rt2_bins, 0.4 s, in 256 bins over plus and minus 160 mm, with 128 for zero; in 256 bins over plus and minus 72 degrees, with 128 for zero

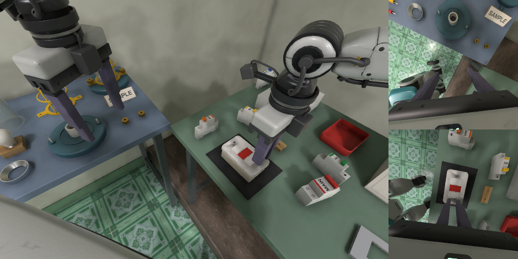R 433 -37 84, 0 0 -100, 86 -50 0, 17. L 340 310 178, 1 -1 -100, 100 0 1, 90. Base. Head 21 48. Camera 144 28 457, 63 24 -74, 35 -94 0

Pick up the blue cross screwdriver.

0 128 128 149 128 128 128 221 128 128 128 128 128 128 76 128 128 128 128 128
